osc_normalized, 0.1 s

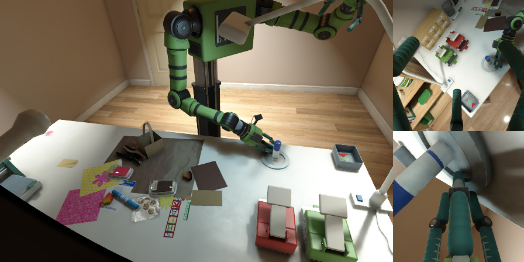R 448 -9 771, 48 65 -59, -35 -48 -81, 32. L 482 140 1256, 17 -87 -46, -98 -18 -1, 102. Camera 895 -568 1385, -73 34 -60, 48 87 -9

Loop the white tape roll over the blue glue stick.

[-0.017, -0.020, 0.044, 0.000, 0.000, 0.000, 0.37, 0.000, 0.000, 0.000, 0.000, 0.000, 0.000, -1.00]
